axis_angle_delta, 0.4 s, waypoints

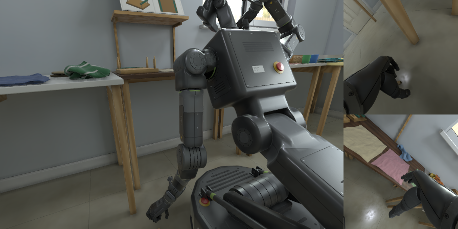R 400 -262 954, 0 0 -100, 100 0 0, 96, tips 15 -12 123, 21 106 124, 4 106 125, -13 107 122, -28 104 102. L 253 353 46, -1 -2 -100, -24 -97 2, 40, tips 15 -4 124, 16 -76 109, 6 -43 74, -10 -40 66, -22 -39 59. Base. Camera -374 532 848, 87 -38 -32, -41 -91 -3

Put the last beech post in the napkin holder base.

right position: 0.0 0.0 0.0; thumb: 0.0 0.0 0.0
left position: -2.9 1.1 -0.5; rotation: -0.32 0.00 -0.95 4.0; gripper: 2.3; thumb: 0.1 -1.4 -1.8; index: 0.2 0.9 -0.1; middle: 0.0 0.0 0.0; ring: 0.0 0.0 0.0; little: 0.0 0.0 -0.1
base: 0.0 0.0 0.0
